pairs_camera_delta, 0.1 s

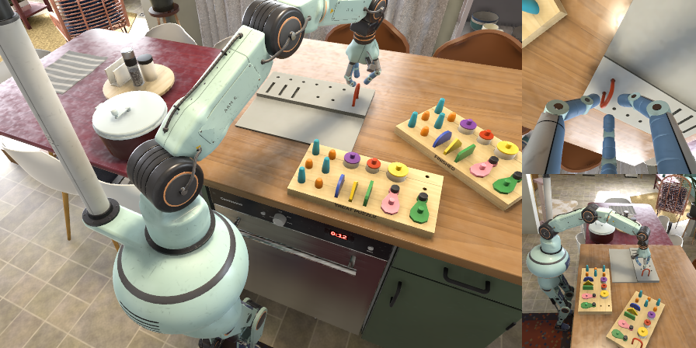R 313 -304 1130, 13 55 82, -91 -26 32, 30, tips 0 -23 146, 20 12 146, -20 12 146. Base. Camera 1690, -6 -68 -73

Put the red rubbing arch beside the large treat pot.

position x=+5 y=-8 z=+34 rotation rx=+1.0 ry=+0.2 rz=-0.5 thumb thumb_x=+0 thumb_y=+0 thumb_z=+0 index index_x=+0 index_y=+0 index_z=+0 middle middle_x=+0 middle_y=+0 middle_z=+0 | base forward=+0 left=+0 turn_left=+0.0
